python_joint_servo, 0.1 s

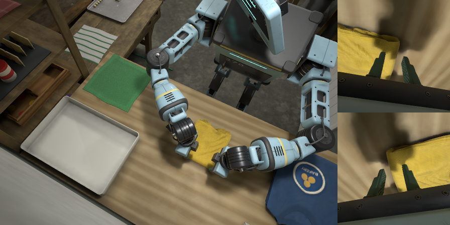R joints 122 18 -91 71 99 -80 -38, 604 -52 61, -2 21 -98, -100 -2 2, 37. L joints 117 20 -83 73 92 -85 -37, 603 70 59, -2 -21 -98, 100 0 -2, 37. Torso joints 338. Base. Camera 922 -24 991, -42 -19 -89, -48 88 4
right.servo_j([2.127, 0.309, -1.590, 1.244, 1.721, -1.396, -0.665])
right.gripper.move(0.037)
left.servo_j([2.041, 0.353, -1.450, 1.279, 1.613, -1.478, -0.648])
left.gripper.move(0.037)
torso.move(0.338)
base.move(0.000, 0.000, 0.000)

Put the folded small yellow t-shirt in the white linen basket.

right.servo_j([2.100, 0.296, -1.587, 1.200, 1.729, -1.401, -0.696])
right.gripper.move(0.034)
left.servo_j([2.020, 0.332, -1.454, 1.235, 1.621, -1.487, -0.669])
left.gripper.move(0.034)
